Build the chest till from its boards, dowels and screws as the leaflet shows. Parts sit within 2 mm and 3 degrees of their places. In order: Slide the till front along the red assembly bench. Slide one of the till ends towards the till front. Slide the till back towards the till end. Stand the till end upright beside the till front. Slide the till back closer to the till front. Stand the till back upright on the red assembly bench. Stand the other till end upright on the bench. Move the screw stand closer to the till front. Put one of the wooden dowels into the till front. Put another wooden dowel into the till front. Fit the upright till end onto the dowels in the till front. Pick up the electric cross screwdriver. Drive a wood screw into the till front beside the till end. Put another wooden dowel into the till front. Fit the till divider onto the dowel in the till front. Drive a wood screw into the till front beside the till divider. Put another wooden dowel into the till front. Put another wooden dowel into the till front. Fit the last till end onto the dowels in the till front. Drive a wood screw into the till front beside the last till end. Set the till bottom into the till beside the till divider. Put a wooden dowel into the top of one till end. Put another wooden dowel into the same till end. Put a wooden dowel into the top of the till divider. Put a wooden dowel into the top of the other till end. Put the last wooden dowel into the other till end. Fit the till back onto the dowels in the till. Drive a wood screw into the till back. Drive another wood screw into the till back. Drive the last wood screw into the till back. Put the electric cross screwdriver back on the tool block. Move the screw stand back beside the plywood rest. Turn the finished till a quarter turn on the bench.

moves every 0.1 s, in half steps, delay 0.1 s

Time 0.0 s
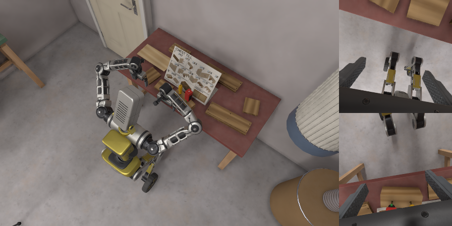C565 R491837427500600500419500558110e535815380 L443838477500600500581500442110e379816489

hold
R500498500 L500498500
R500490500e500490500 L500490500e500490500
R500480500e500480500 L500480500e500480500
R500472500e500472500 L500472500e500470500
R500464500e500464500 L500464500e500464500
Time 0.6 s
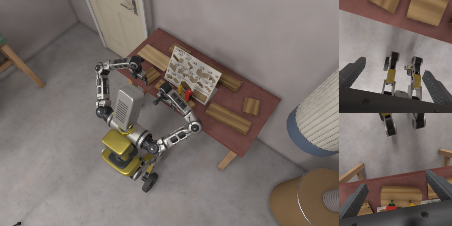C565 R491834427500600500419500558110e535813380 L443836477500600500581500442110e379814489

R500456500e500458500 L500456500e502458499
R500450500e498454501 L500450500e503456497
R500452500e498456501 L500452500e502456499
R500458500e500458500 L500458500e500458500
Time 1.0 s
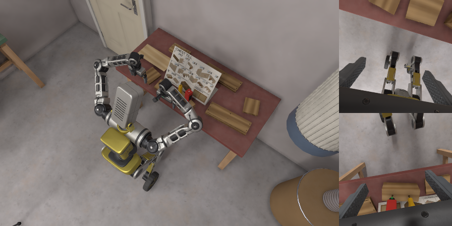C565 R491823427500600500419500558110e535801380 L443825477500600500581500442110e380802488

R500462500e500460500 L500460500e500460500
R500460500e500460500 L500460500e500460500
R500458500e500460500 L500458500e500460500
R500460500e500460500 L500462500e500460500
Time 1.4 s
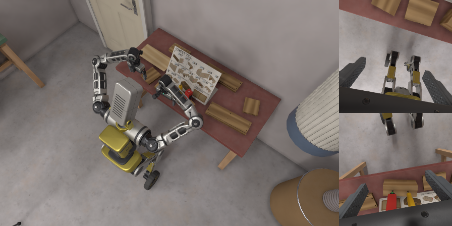C565 R491815427500600500419500558110e535794380 L443816477500600500581500442110e380796488

R500460500e500460500 L500462500e500460500
R500462500e500460500 L500462500e500460500
R500460500e500460500 L500458500e500460500
R500462500e500460500 L500460500e500460500
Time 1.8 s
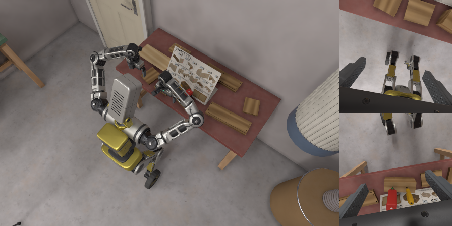C565 R491805427500600500419500558110e535783380 L443806477500600500581500442110e380784488

R500460500e500460500 L500460500e500460500
R500462500e500462500 L500462500e500462500
R500464500e500464500 L500464500e500464500
R500464500e500464500 L500464500e500464500
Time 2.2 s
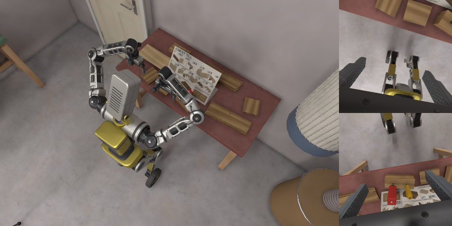C565 R491796427500600500419500558110e535775380 L443798477500600500581500442110e380776488

R500464500e500464500 L500464500e500464500
R500464500e500464500 L500464500e500464500
R500464500e500464500 L500466500e500464500
R500464500e500462500 L500464500e500462500
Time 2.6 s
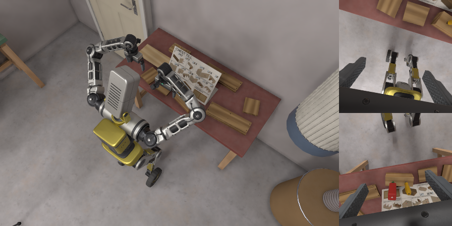C565 R491788427500600500419500558110e535766380 L443789477500600500581500442110e380768488

R500462500e500460500 L500462500e500462500
R500462500e500462500 L500462500e500462500
R500464500e500464500 L500464500e500464500
R500468500e503466500 L500468500e498466501
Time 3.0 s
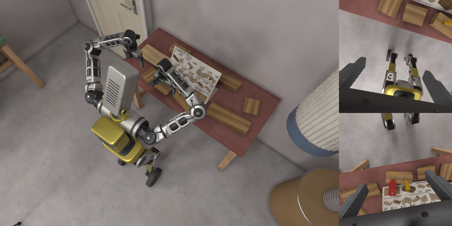C565 R491781427500600500419500558110e535760380 L443782477500600500581500442110e380761488

R500476500e504468499 L500476500e497468503
R500486500e503480497 L500486500e497480503
L500494500
hold
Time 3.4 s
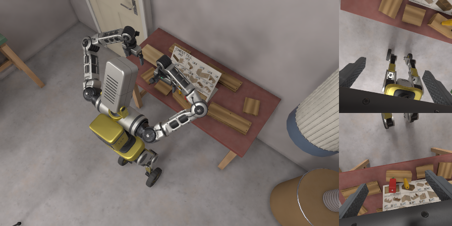C565 R491775427500600500419500558110e535753380 L443777477500600500581500442110e379755489

hold
hold
E500503
R500498500 E500519
E500541
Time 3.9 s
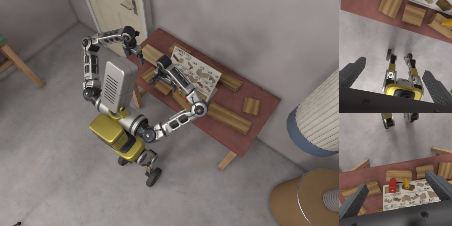C565 R491775427500600500419500558110e535754380 L443777477500600500581500442110e379755489

E499557
E499552
hold
hold
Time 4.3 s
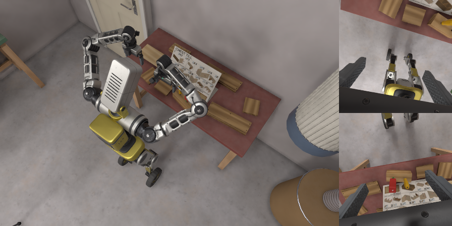C565 R491775427500600500419500558110e535753380 L443777477500600500581500442110e379755489

hold
hold
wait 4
R496500501500500503500
R491502502501502507500
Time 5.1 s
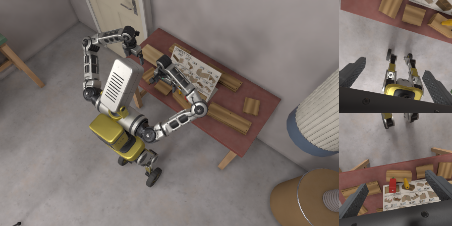C565 R491775427500600500419500558110e535753380 L443777477500600500581500442110e379755489

R484504503502502511500
R479504503502502517500
R471504504503504521500e506508495
R463502506502506527500e508508491
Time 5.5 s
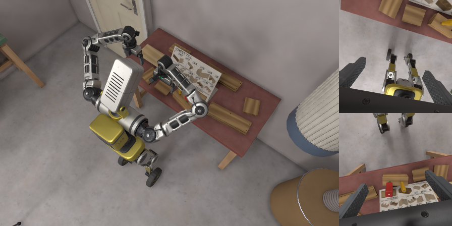C565 R488776427491600501420492559110e536755380 L443777477500600500581500442110e379755489

R457500505501508531500e509512492
R453496507500510537500e512520492
R447490506500514543500e512520490
R444482506498516547500e514522488
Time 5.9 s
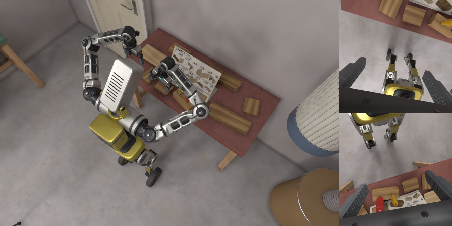C565 R477775429464593504430470565110e539759378 L443777477500600500581500442110e379755489

R444472509496518551500e514524488
R444462509495520555500e514526485
R448450510491522560500e512526484
R455438515488524563500e514528483
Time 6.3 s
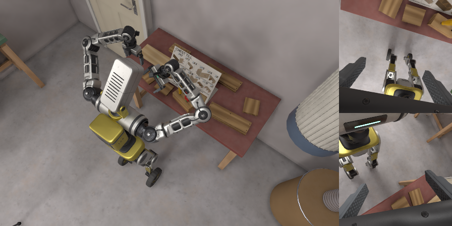C565 R465769430431572509457450575110e541764375 L443777477500600500581500442110e379755489

R465428520484528567500e512530484
R478420524479530571500e513532478
R495414531476530573500e513534478
R514410538473532576500e512532477
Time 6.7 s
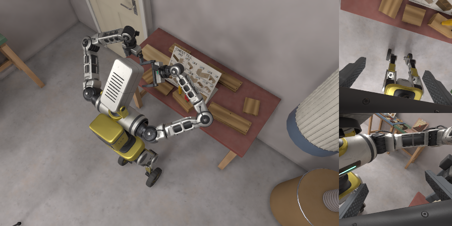C565 R458752435407531520503451587110e544771371 L443777477500600500581500442110e379755489

R534412545469534577500e512532471
R554418551465534578500e509530474
R578430557460534579500
R598446561459536581500
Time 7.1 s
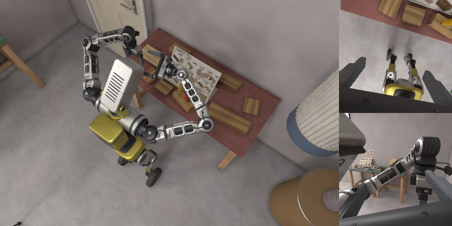C565 R465735444409488540541482589110e546775367 L443776477500600500581500442110e379755489

R613466563457536582500
R626488563454536582500
R636514559452536582500
R642540551453536580500
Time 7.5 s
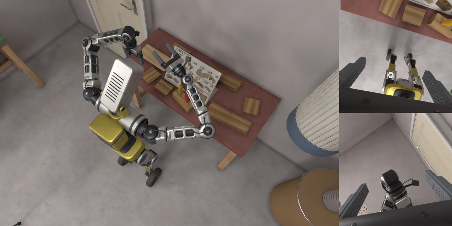C565 R489727458442459571556543571110e547782360 L443777477500600500581500442110e379755489

R642566541452538579500e501526470
R634584529452538576500e499522472
R622592519454536575500e499514477
R612588507458536574500e498508489
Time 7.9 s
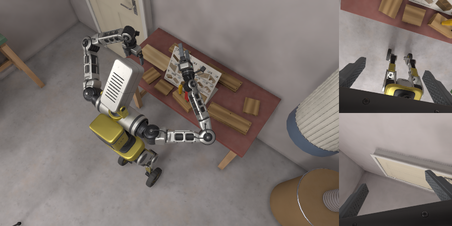C565 R523743468495473596523594527110e547788352 L443776477500600500581500442110e379755489

R598590497461536571500
R583596486461536568500
R568598475463536564500
R554598464463534558500e499506498
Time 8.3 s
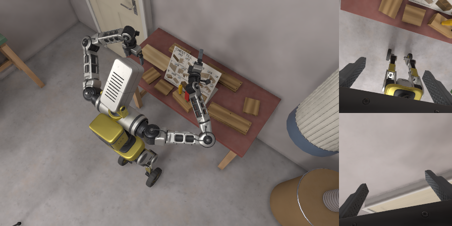C565 R542761467524505597478598501110e547788350 L443777477500600500581500442110e379754489

R539596456463532556500e500508494
R528592450464530553500e499502498
R518582445466530546500e499502498
R508576442466528540500e500502494
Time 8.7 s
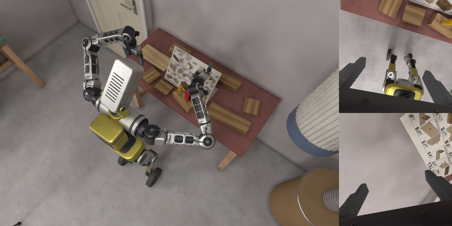C565 R551782457536544582437577487110e547790349 L443777477500600500581500442110e379755489

R501570443468526536500e500506497
R498556443469524532500
R493546446471520528500
R491540447473518524500
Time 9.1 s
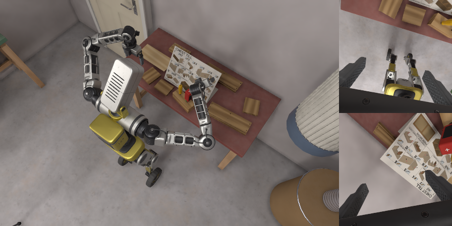C565 R552799443533574558414549486110e547790347 L443776477500600500581500442110e380755489

R492534454477516520500
R490528461479512516500
R491520465482510513500e500504503
R492514472487508509500e500508503
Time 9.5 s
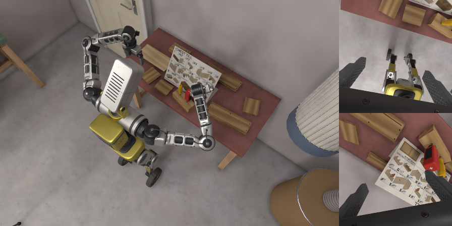C565 R550806433527587541407534489110e547790347 L443776477500600500581500442110e379755489

R494510481491506508500
R498506489494504505500
R499502496
hold
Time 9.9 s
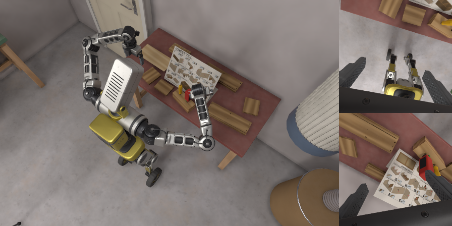C565 R549808429524591534405529491110e547791347 L443777477500600500581500442110e379755489

hold
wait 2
L503502497499500498500
L508504491493500495500
L513506481489500494500
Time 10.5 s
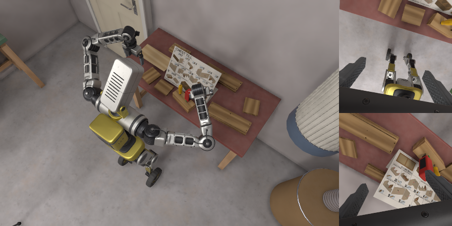C565 R549808429524591534405529491110e547791347 L443777476501600499581499442110e379755489

L517506474484500490500
L521506469480498489500e494506502
L525504462477498486500e493506501
L529500454471496482500e494508502
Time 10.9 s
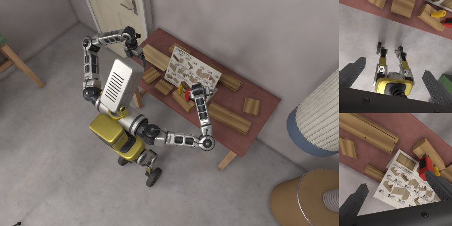C565 R549808429524591534405529491110e547791347 L447778470509599486581485443110e379757490

L532498448466494482500e494514505
L534492444460494482500e495518507
L534482439455492481500e494520508
L536472437450488482500e492518507
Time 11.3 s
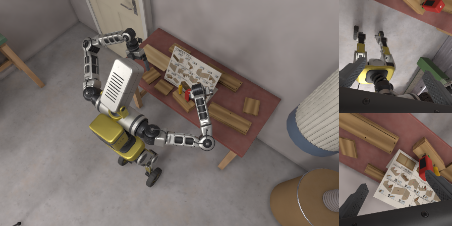C565 R549808429524591534405529491110e547791347 L455777458523589460579459455110e378759491

L536460437445484482500e491524508
L537450442439482484500e491526508
L536438450436480487500e490524506
L537426460430476489500e488522505
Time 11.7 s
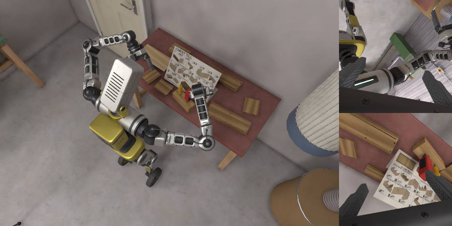C565 R549808429524591534405529491110e547791347 L463767445539561431577437488110e376764492

L536416474425474493500e487526506
L536412493422472496500e487530506
L537412515418470500500e485530505
L538416538415468505500e485530505
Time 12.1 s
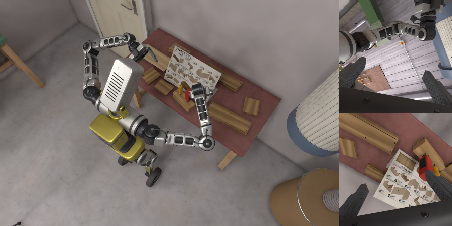C565 R549808429524591534405529491110e547791347 L472746442560508420570446547110e373771494

L537424561414466511500e484528503
L535438581412466515500e483526502
L534456597408466519500e484524500
L530476611408466522500
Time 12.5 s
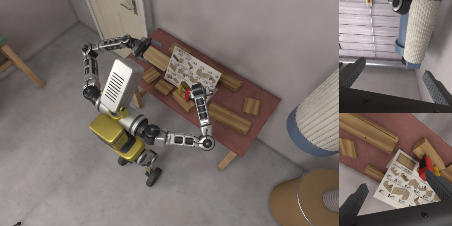C565 R549808429524591534405529491110e547791347 L480732459579469447555500583110e370776494

L526496618410466525500
L517516620410466528500
L507534618410468528500
L496550612410468528500
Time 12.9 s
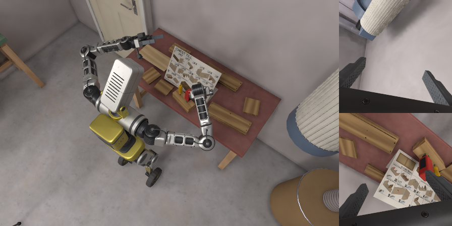C565 R549808429524591535405529491110e547791347 L484735485594467494528566570110e365780493

L488564603412468526500
L476572592415466524500e480510496
L467582578419466523500e478512496
L457588566422466523500e479508494
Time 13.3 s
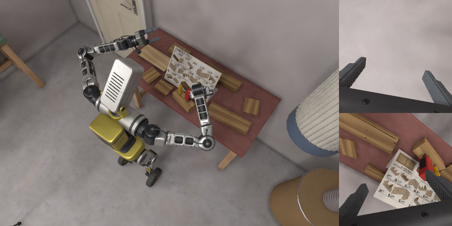C565 R549808429524591534405529491110e547791347 L479752506595494532501599516110e360782492

L450590552426464522500e481500493
L442590537430464521500e481502493
L439588524436464521500
L435586514440464523500
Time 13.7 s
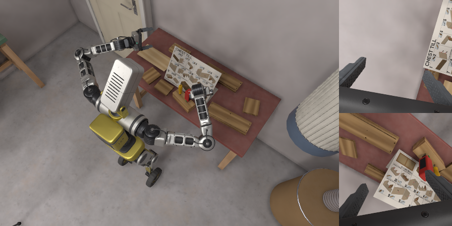C565 R549808429524591535405529491110e547791347 L466772514581531550489591461110e355782491

L433582505445464522500
L432574495452466521500
L430564489457468521500
L432556485462470520500
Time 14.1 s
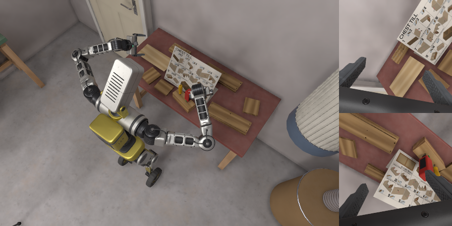C565 R549808429524591534405529491110e547791347 L453787514563559551491570429110e353782489

L437548483467472520500
L442542482472474519500e496506498
L447534482476478518500
L453528482479482516500
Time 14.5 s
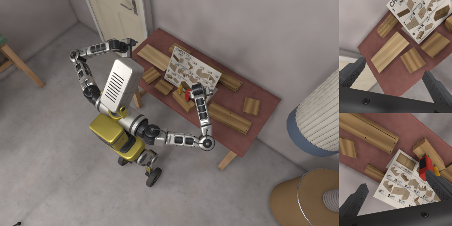C565 R549808429524591534405529491110e547791347 L437798509540580544500548412110e349783488

L460520484485484513500
L468516488488486510500
L477512488491490508500
L483508493492494507500
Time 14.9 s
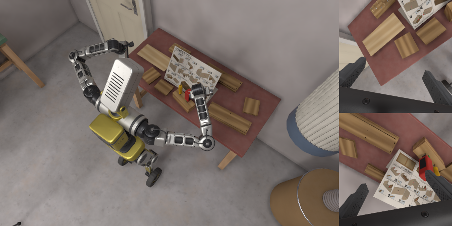C565 R549808429524591534405529491110e547791347 L430801506530587540505540408110e348783487

L492504497
hold
L500500500
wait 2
B498500498
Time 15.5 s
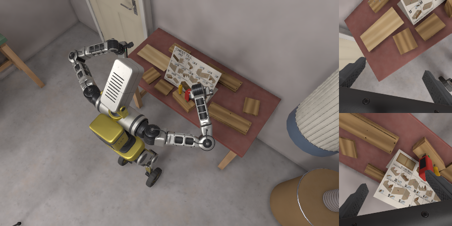C565 R549808429524591534405529491110e547791347 L429802506528588538506538408110e348783487

B490500489
B478501474
R499498493 L500496494 B464501458
L500496494 B453502445
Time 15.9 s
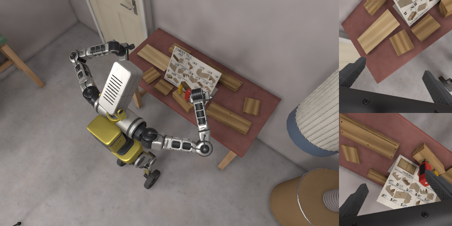C565 R547808413527591532404529498110e538791330 L433802498530588536499538407110e351783485

R499498493 B446503437
B443504433
B443503434
B448503439
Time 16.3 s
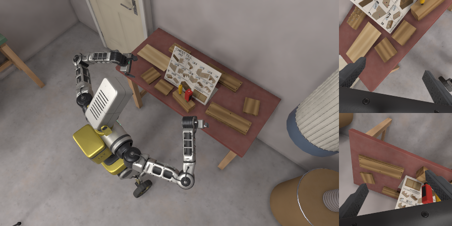C565 R534808367533591527406529517110e509791288 L440802474537588529481538410110e357783478

B456502448
B468502461
B481501477
R504502506 B495500491
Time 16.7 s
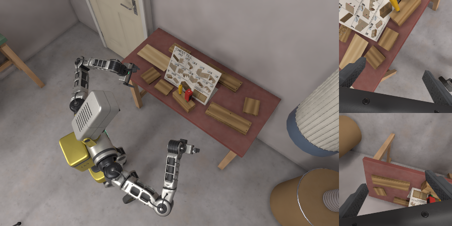C565 R522807341536590523409529529110e488791266 L442802458541588524469538413110e360783474

L500504504 B507500494
R505502504 B517500487
B525499477
R503502499 L504500500 B534499469
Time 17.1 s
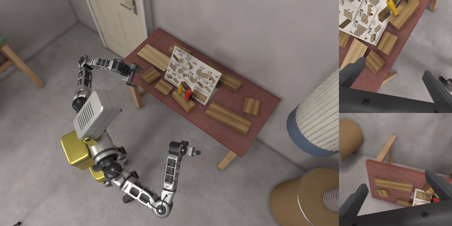C565 R527807339537591521410529533110e490791266 L452802460542588522466538414110e371783478

L505500498 B542499461
R503502499 B549498455
B555497449
L503500499 B560497445
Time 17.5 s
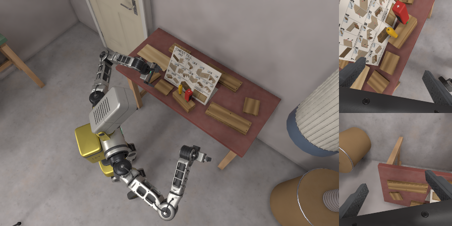C565 R544807329539591515415529545110e497791262 L486802459544588516454538419110e408783488

B564496441
B566496439
B566496438
B566496439
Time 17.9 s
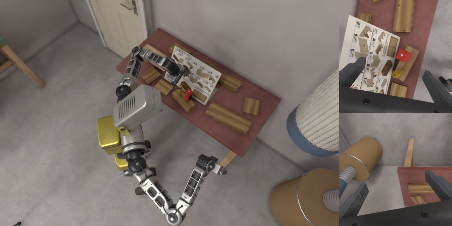C565 R563808315541591509424529558110e504791257 L527802452546588509442538428110e448783493

B564496441
B561497444
B556498448
B550498454
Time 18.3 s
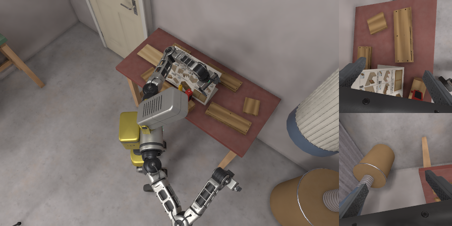C565 R580808295542591501436529571110e511791249 L569802437547588501430538440110e500783492

B543498460
B536499467
B527499475
R498498502 B518500484
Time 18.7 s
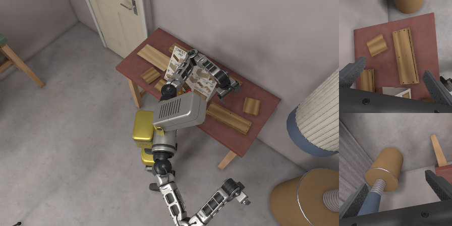C565 R589808281542591496444529578110e516791243 L595802423547588495423538448110e535783485

R498498502 L494498503 B508500492
B502500501
B501500509
B503500517
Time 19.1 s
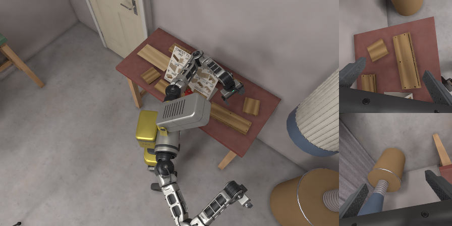C565 R591808280542591496445529578110e519791241 L598802422547588495423538449110e542783484

B505500525
R502500502 L502500502500498500500 B507500533
L500500502 B508501541
R500500502 B509501547
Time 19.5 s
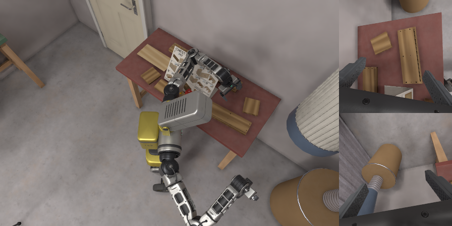C565 R600808289542591499439529574110e528791244 L595802431547588499428538442110e536783487

B510500553
B511500559
L498500500 B512501565
R502500502 B513501569
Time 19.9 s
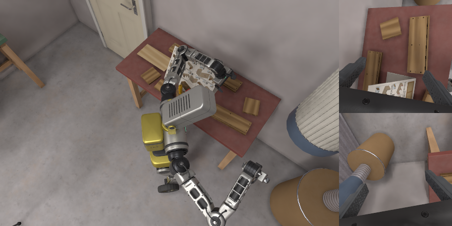C565 R616808310542591507427529562110e552791253 L587802450547588507439538431110e520783494

B513501573
B514501576
B514501578
B514501580
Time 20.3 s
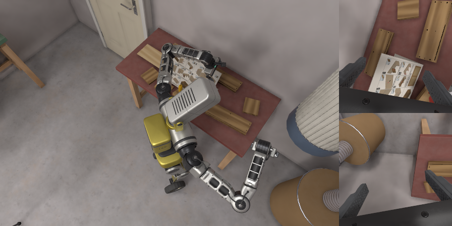C565 R634808347538591517413529541110e590791278 L569802474543588519459538417110e490783499

B515501581
B515501580
B515501579
B514501577
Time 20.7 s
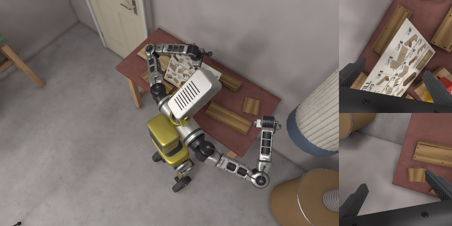C565 R641808385533591526406529518110e615791307 L546802492537588529481538410110e463783497

B513501575
B513501571
B513501567
B511501562
